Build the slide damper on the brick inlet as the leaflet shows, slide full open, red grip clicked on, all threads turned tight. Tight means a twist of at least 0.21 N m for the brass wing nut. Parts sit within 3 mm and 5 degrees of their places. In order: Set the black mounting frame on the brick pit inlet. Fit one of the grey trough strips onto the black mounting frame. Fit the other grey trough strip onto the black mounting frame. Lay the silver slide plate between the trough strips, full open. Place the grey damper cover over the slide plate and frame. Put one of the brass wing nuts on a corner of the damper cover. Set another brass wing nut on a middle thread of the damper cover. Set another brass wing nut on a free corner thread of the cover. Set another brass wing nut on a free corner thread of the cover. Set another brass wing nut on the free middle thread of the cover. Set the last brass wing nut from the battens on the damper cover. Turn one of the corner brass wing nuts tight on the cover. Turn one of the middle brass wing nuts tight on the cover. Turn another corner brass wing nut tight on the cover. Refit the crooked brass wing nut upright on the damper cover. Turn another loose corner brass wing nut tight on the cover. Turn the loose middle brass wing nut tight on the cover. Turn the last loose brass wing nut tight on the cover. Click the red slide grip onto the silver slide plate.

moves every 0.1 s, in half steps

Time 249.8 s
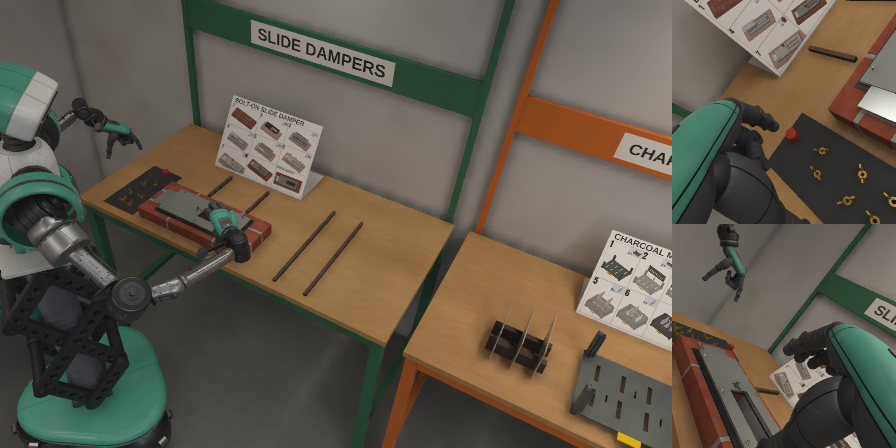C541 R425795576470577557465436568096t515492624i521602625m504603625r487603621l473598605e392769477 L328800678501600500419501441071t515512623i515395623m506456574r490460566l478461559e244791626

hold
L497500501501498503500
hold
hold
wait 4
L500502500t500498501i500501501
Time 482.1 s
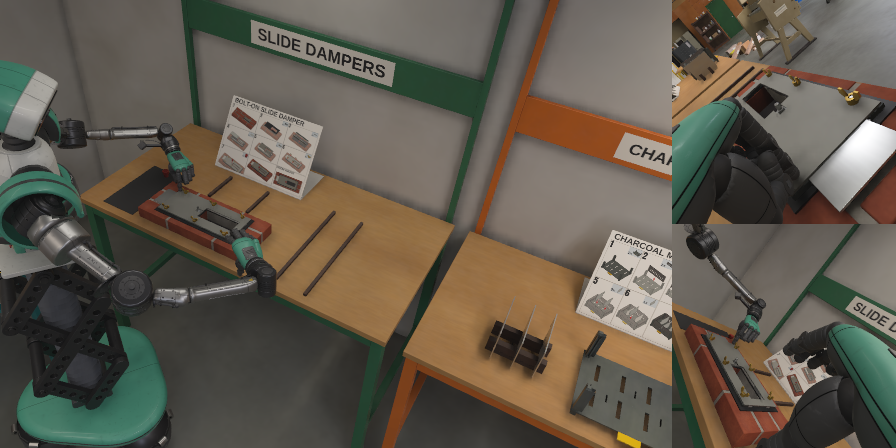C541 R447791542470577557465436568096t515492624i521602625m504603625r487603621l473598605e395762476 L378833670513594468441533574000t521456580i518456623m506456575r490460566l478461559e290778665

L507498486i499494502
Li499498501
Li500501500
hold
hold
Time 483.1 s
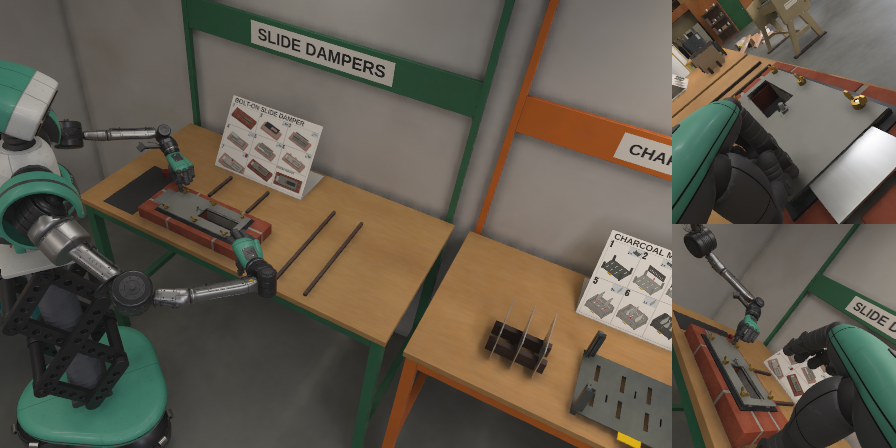C541 R447792542470577557465436568096t515492624i521602625m504603625r487603621l473598605e395762476 L378833669516594469436533569000t521456580i517453624m506456575r490460566l478461559e287778665

L501500511500476500500
L502500511502474501500
L506498515502474501500i500499500
L500500500500504500500
Li500498501
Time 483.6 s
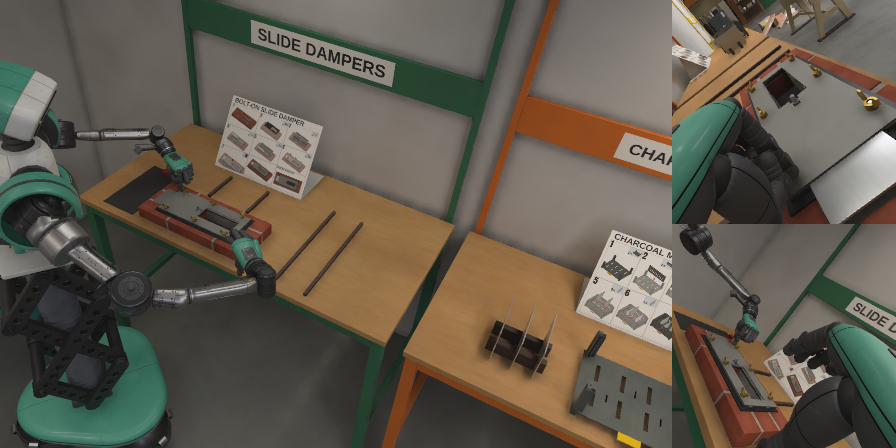C541 R447791542470577557465436568096t515492624i521602625m504603625r487603621l473598605e395762476 L378833669518594471429533562000t521456580i518454624m506456575r490460566l478461559e282779665

hold
Li499498501
Li499498501
hold
L502500501500502500500
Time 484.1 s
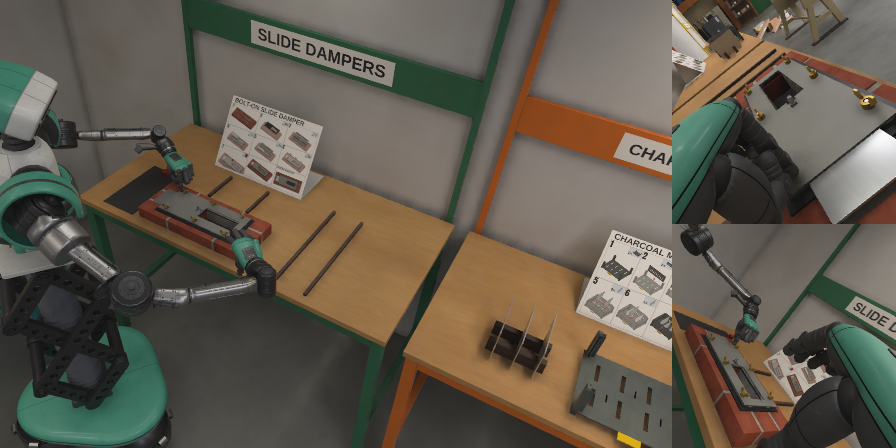C541 R447791542470577557465436568096t515492624i521602625m504603625r487603621l473598605e395762476 L378833670518594471429533563000t521456580i517453624m506456575r490460566l478461559e283779665

L502500501500506500500
L500498500500512500500i499497501
L498498499500522500500
L499498502500528500500
L504498506500526500500i500499500
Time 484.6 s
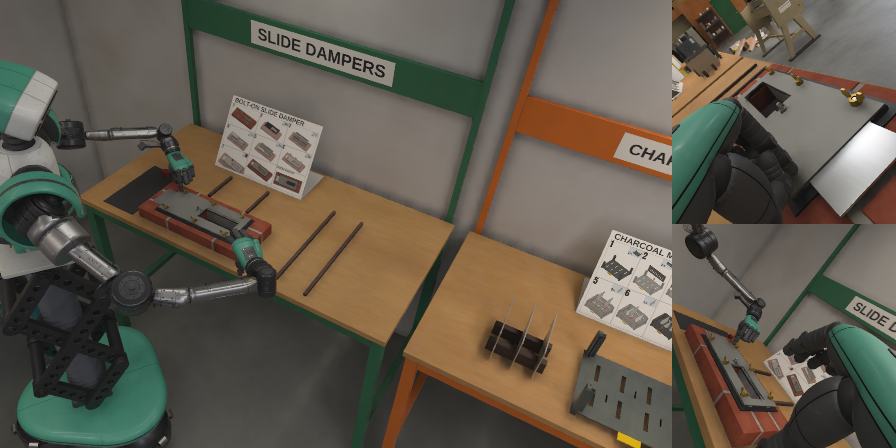C541 R447791542470577557465436568096t515492624i521602625m504603625r487603621l473598605e395762476 L378833670513594468441533574000t521456580i517450625m506456575r490460566l478461559e289778665

L509498510500522500500i500501500
L514500513500518500500i500502499
L518498517502516501500
L519498519503514499500
L521498520501510498500i500503499
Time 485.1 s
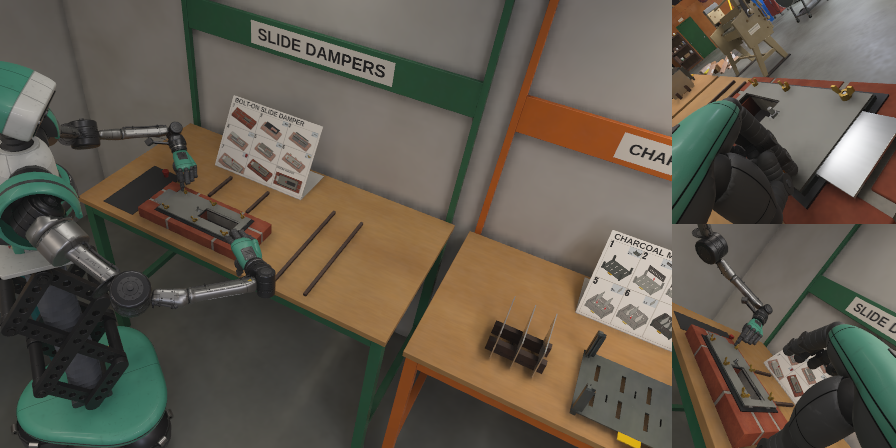C541 R446791542470577557465436568096t515492624i521602625m504603625r487603621l473598605e395762476 L379833671507594466454533582000t521456580i517450625m506456575r490460566l478461559e303776664

L519498517501504498500
hold
Li500506498
hold
L518496515501498498500i500504499
L522498516501502498500i500504498
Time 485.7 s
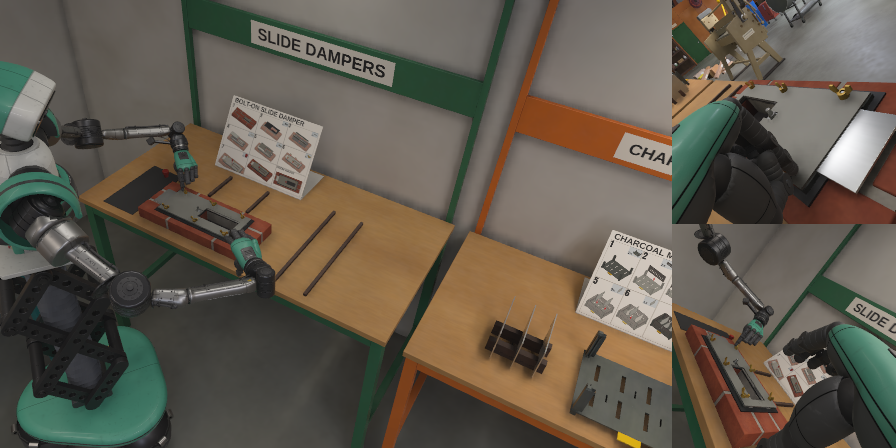C541 R446791541470577557465436568096t515492624i521602625m504603625r487603621l473598605e395762476 L380833672506594466456533584000t521456580i518450625m506456575r490460566l478461559e307775663

L526496517501506498500i500505498
L528496518503510499500i499505498
L530496519503510497500i499504498
L530496519501504496500
hold
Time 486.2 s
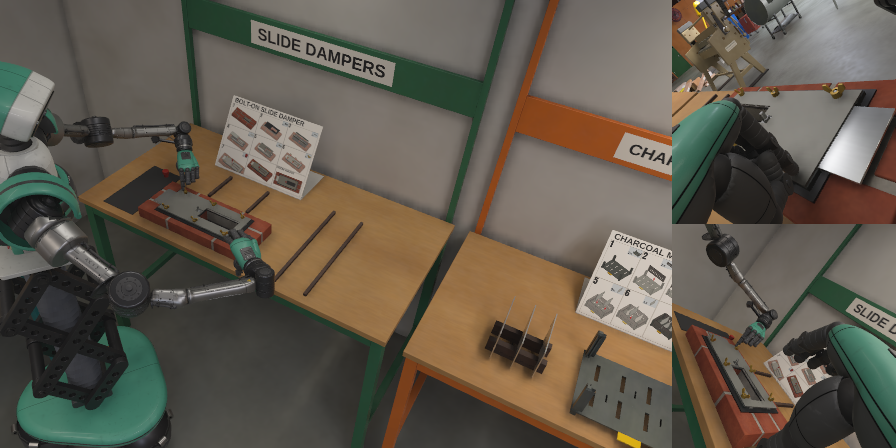C541 R446791541470577557464436568096t515492624i521602625m504603625r487603621l473598605e395762476 L380833672502594465465533588000t521456580i518450625m506456575r490460566l478461559e317771661

Li498504498
hold
L526494517
L518496515i499505498
L509496510
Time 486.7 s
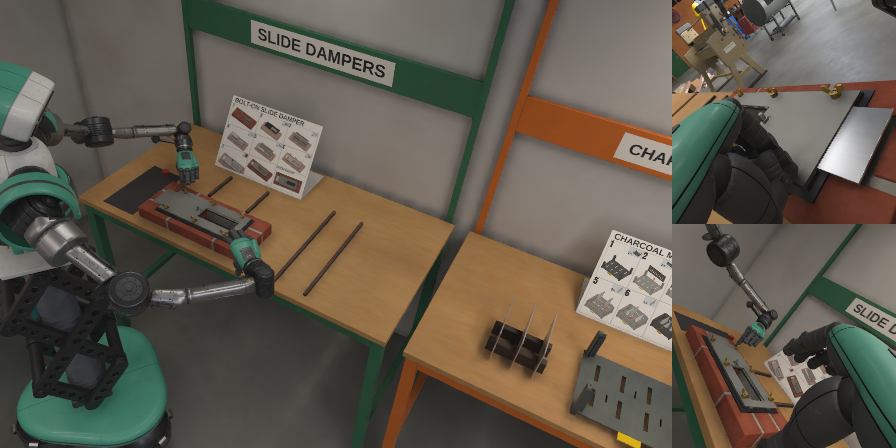C541 R446791541470577557465436568096t515492624i521602625m504603625r487603621l473598605e395762476 L380833672502594465465533588000t521456580i517451625m506456575r490460566l478461559e316772662

L498492506
L488484504501494498500i499505498
L485468506500490500500i499503499
L485454507500484500500i499498501
L482454511500478500500i499497501
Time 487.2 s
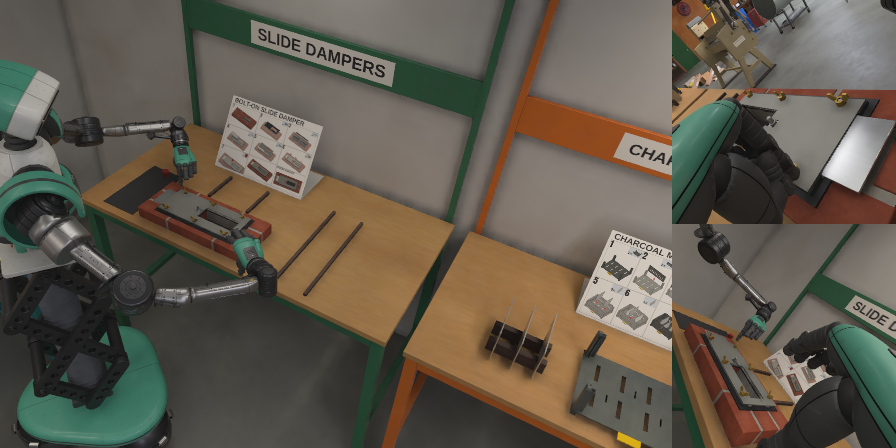C541 R447792542470577557465436568096t515492624i521602625m504603625r487603621l473598605e396762476 L378827673505594467460532585000t521457580i518455623m506456575r490460566l478461559e302774666

L483466513500474500500e435494518
L487480513498478499500i500498501
L493488508498486499500
L497494503
L499498502500498500500
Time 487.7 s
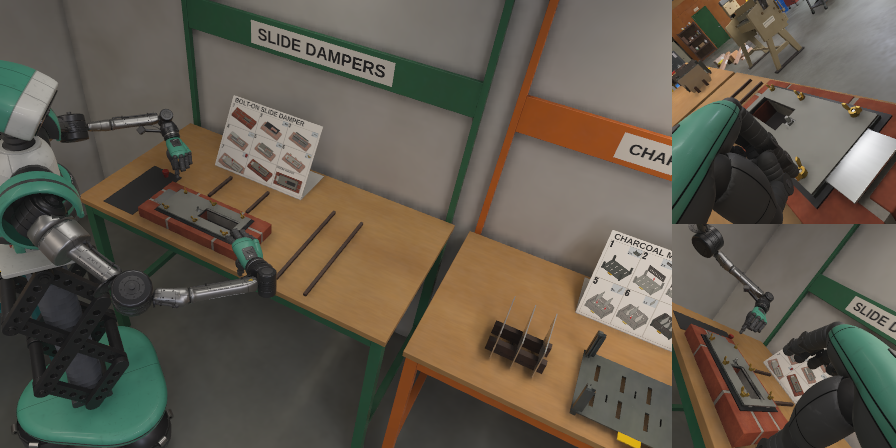C541 R447792542470577557465436568096t515492624i521602625m504603625r487603621l473598605e395762476 L375822675510594468447533578000t521456580i518453624m506456575r490460566l478461559e291773668

hold
hold
Li500499500
Lt500499508i499491503m500500504
Lt498508529i500472505m499496522
Lt496532543i502457503m499473543
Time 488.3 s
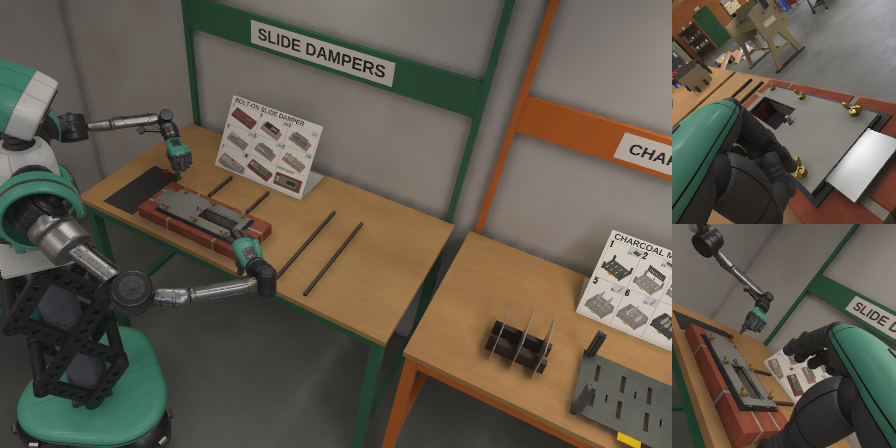C541 R447792542470577557465436568096t515492624i521602625m504603625r487603621l473598605e395762476 L375822676511594468447533578000t521456591i517441627m506457582r490460566l478461559e291773668

Lt495551534i505459499m500448544l501500500
Lt496546514i506468495m501445526
Lt498528500
Lt499512498m501483500
hold
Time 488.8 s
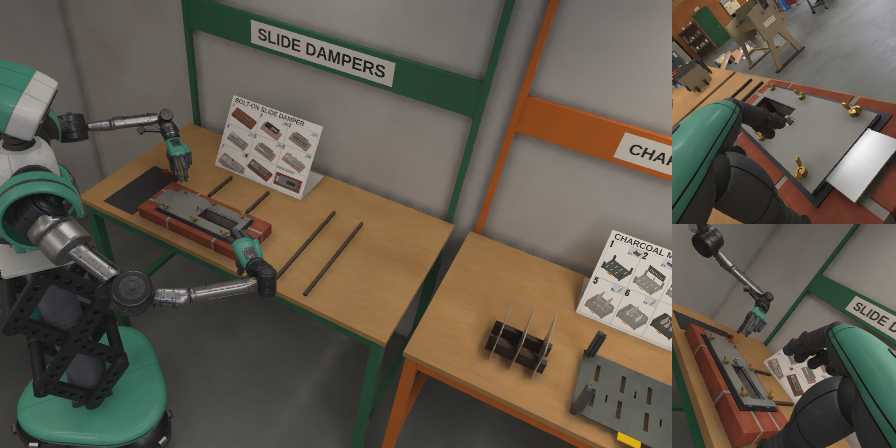C541 R447792542470577557465436568096t515492624i521602625m504603625r487603621l473598605e395762476 L375822676511594468447533578096t515511623i523395624m506397625r490460566l478461559e291773668

hold
L494500504502494501500t500493501i500506501m500507500
L488500511504488501500t500488501i500511501m500512500
L480500521507478505500t500485501i500512501m500511500
L473500529509470505500t500487500i501511500m500512500
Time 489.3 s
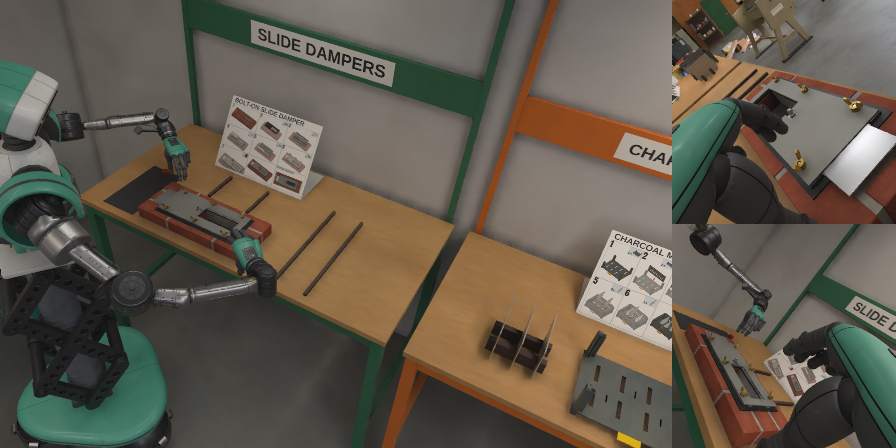C541 R447792542470577557465436568096t515492624i521602625m504603625r487603621l473598605e395762476 L373822677512595470442531575085t515503624i523403626m506403625r490460566l478461559e286773669

L470500532509466505500t500488500i501511500m500512500
L469502534508466507500t500488500i500511500m500512500
L471506536510464508500t500493500i500511500m500510500
L472508539510464508500t500496500i500504500m500505500
L472510539509464510500t500501500m500501500
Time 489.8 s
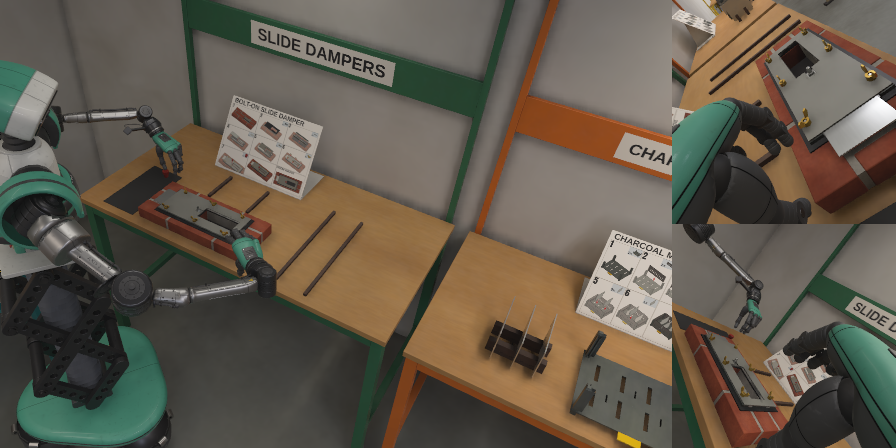C541 R447792542470577557465436568096t515492624i521602625m504603625r487603621l473598605e395762476 L365823688513598484417519552051t515486624i524421626m506420626r490460566l478461559e270767670

L473510541507464509500t501488498i499505499m500506498r500500499l500500499
L475512542507464509500t500499500i500502500m500502500r499500500l501500500e468462508
L474516544509464510500t500490499i500506499m500506499r500500499
L475518547509466510500t499504501i500499500m500498501r500500501l500500501
L478520545507466511500i500499500
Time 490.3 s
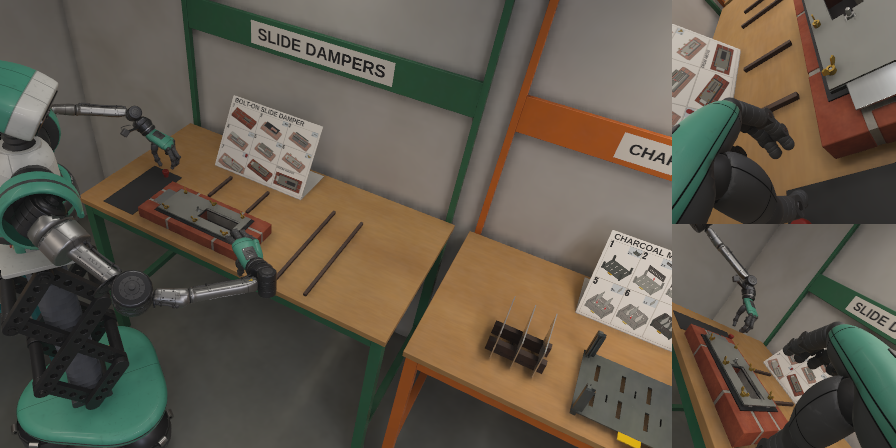C541 R447792542470577557465436568096t515492624i521602625m504603625r487603621l473598605e395762476 L359827698508599493404510526039t515479624i524425625m506425625r490460566l479461559e262758672

L478520545507466511500
L481520544507468511500t500502500
L486516535506474508500
L490510524503482503500
L494504511501492503500
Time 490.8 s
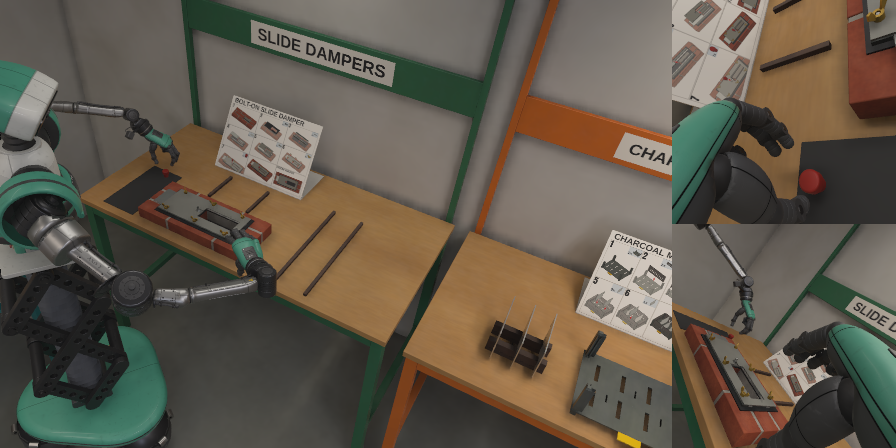C541 R447792542470577557465436568096t515492624i521602625m504603625r487603621l473598605e395762476 L353832710501600499400501498046t515484624i524423625m506422625r490460566l478461560e261755672

hold
L500500500502500501500
hold
hold
L501516496
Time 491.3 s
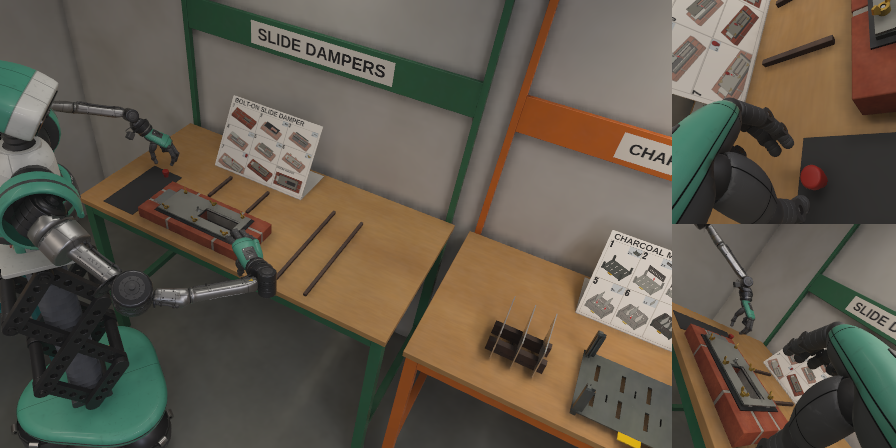C541 R447792542470577557465436568096t515492624i521602625m504603625r487603621l473598605e395762476 L353832710500600500400500497046t515484624i524423625m506422625r490460566l478461560e261755672

L500532494
L499540496
L499540497
L501536498
L501530498
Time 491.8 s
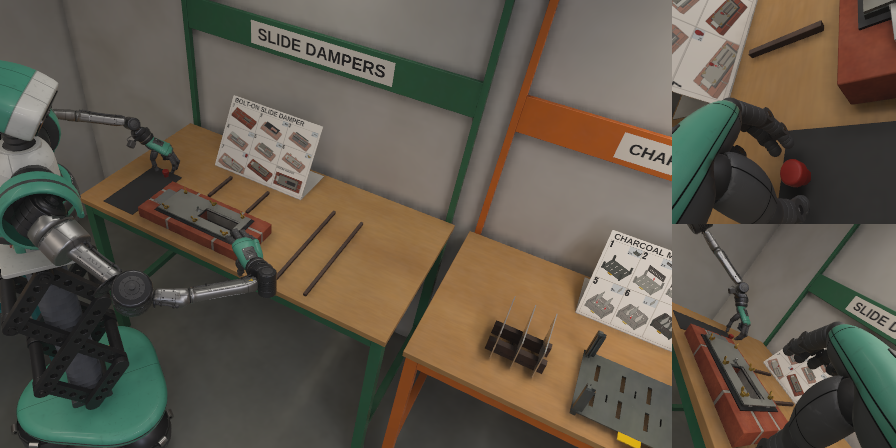C541 R447792542470577557465436568096t515492624i521602625m504603625r487603621l473598605e395762476 L353841709500600500400500497046t515484624i524423625m506422625r490460566l478461560e263762671

L500516500
hold
hold
Lt500497500i500502500m500503500
Lt500495500i500505500m500505500
Lt500495500m500505500
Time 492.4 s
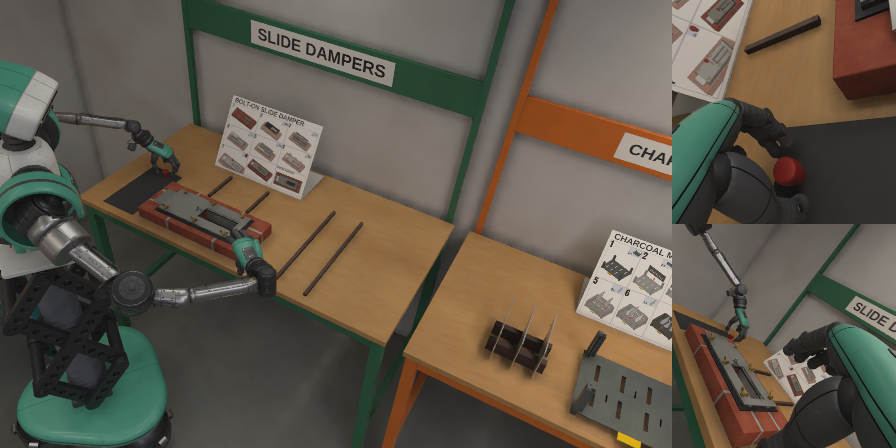C541 R447792542470577557465436568096t515492624i521602625m504603625r487603621l473598605e395762476 L353844709500600500400500497042t515482624i524425625m506425625r490460566l478461560e264763670

Lt500495500i500504500m500505500
Lt500496500i500504500m500505500
Lt500496500i500504500m500505500
Lt500496500i500504500m500505500
Lt500496500i500504500m500505500
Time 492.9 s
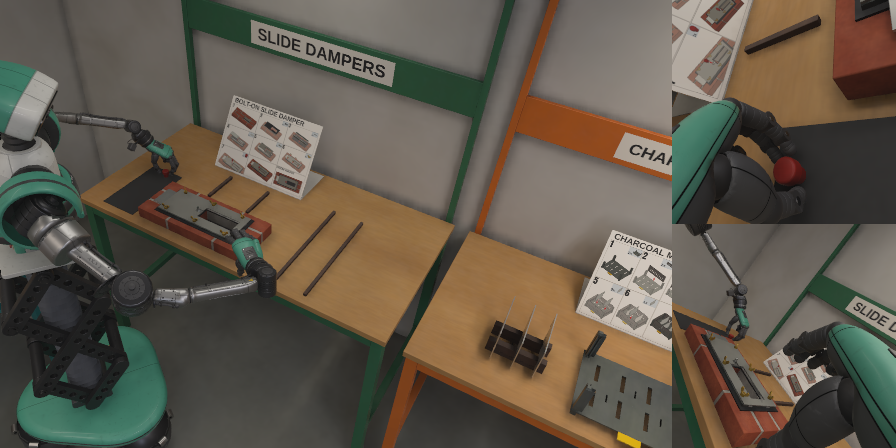C541 R447792542470577557465436568096t515492624i521602625m504603625r487603621l473598605e395762476 L353844709500600500400500497030t515476624i524431625m506432625r490460566l478461560e264763670

Lt500495500i500504500m500505500
Lt500495500i500504500m500505500
Lt500500499i500504500m500503500
Li500504500m500500499
Li500505500m500500499
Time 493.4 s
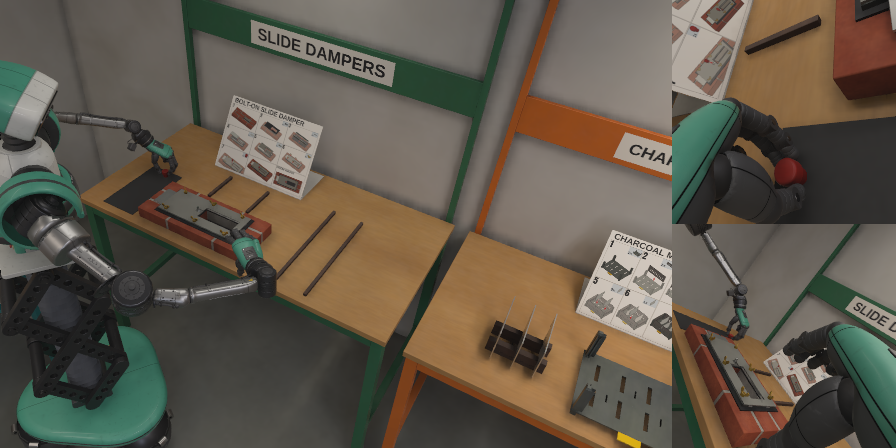C541 R447792542470577557465436568096t515492624i521602625m504603625r487603621l473598605e395762476 L353844709500600500400500497022t515474624i524437625m506437626r490460566l478461560e264763670

Li500503500
Lt501487497i499505498m500507498r500499498l501500499
Lt503475493i498509496m500512495r500500497l501500497
Lt504469489i498513495m499515494
Lt503477492i498511496m499511495r500500497l501500497
